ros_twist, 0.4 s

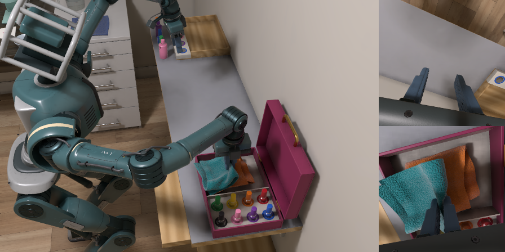R 563 -253 886, 0 0 -100, 100 1 0, 8. L 461 219 1045, 14 0 -99, -17 99 -2, 44. Base. Camera 302 -1073 1910, 11 70 -70, 99 -16 -1

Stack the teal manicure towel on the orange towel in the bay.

right_twist: {linear: {x: 0.091, y: 0.001, z: -0.023}, angular: {x: 0.00, y: 0.00, z: 0.00}}
right_gripper: {position: 0.005}
left_twist: {linear: {x: 0.000, y: 0.000, z: 0.000}, angular: {x: 0.00, y: 0.00, z: 0.00}}
left_gripper: {position: 0.044}
cmd_vel: {linear: {x: 0.000, y: 0.000}, angular: {z: 0.000}}
